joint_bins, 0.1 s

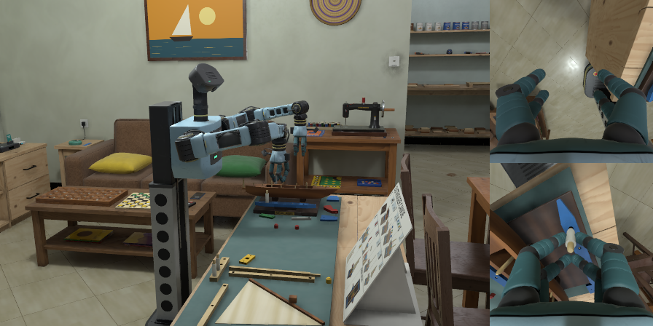R joints 103 -4 -99 87 103 -81 22, 376 112 94, 1 0 -100, 39 92 1, 8, tips 19 -13 130, 19 11 131, -19 6 128, -19 -6 129. L joints 99 77 -85 102 -85 102 -64, 440 395 161, 0 0 -100, 1 -100 0, 74, tips 19 45 131, 19 -45 131, -19 -45 131, -19 45 131. Torso joints 610. Base. Camera 694 -2080 687, -21 95 -23, 98 21 -2

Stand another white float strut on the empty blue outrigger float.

128 128 128 128 128 128 128 0 128 128 128 128 128 128 128 128 128 128 128 128 128 128 128 128 128 128 128 170 128 128 128 128 128 128 128 128 128 128 128 128 128 128 128 128
